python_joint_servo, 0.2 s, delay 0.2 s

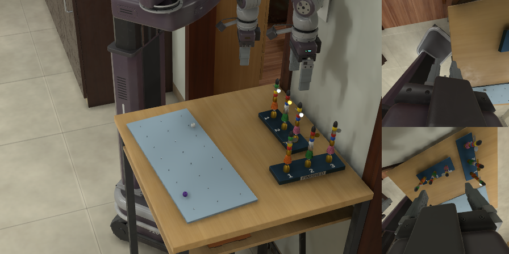R joints 3 34 25 78 0 42 -37, 515 -210 1046, 1 0 -100, 56 -83 0, 94. L joints -40 20 62 97 4 2 65, 256 24 907, -1 0 -100, 48 -88 -1, 26. Torso joints 843. Camera 889 -1619 1937, -36 71 -60, 89 46 1
right.servo_j([0.047, 0.601, 0.438, 1.367, 0.003, 0.725, -0.643])
right.gripper.move(0.094)
left.servo_j([-0.701, 0.356, 1.082, 1.684, 0.062, 0.027, 1.135])
left.gripper.move(0.026)
torso.move(0.843)

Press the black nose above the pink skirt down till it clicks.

right.servo_j([0.047, 0.562, 0.434, 1.393, 0.003, 0.748, -0.643])
left.servo_j([-0.700, 0.356, 1.082, 1.685, 0.061, 0.028, 1.136])
